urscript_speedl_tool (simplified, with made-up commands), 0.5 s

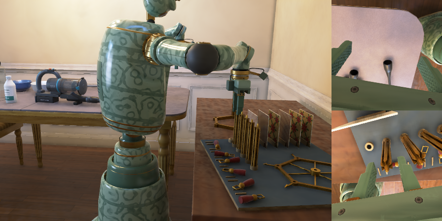R 272 280 1093, 0 100 0, 8 0 -100, 36. L 81 194 1824, 1 100 0, -28 0 -96, 110. Base. Camera 435, 0 25 97, 100 -1 0

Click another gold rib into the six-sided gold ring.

right: speedl(in_tool([0.000, 0.000, 0.048, 0.00, 0.00, 0.00]), a=5)
right: rq_move(171)
left: speedl(in_tool([0.000, 0.000, 0.000, 0.00, 0.00, 0.00]), a=5)
left: rq_move(0)
set_base([0.000, 0.000, 0.000])
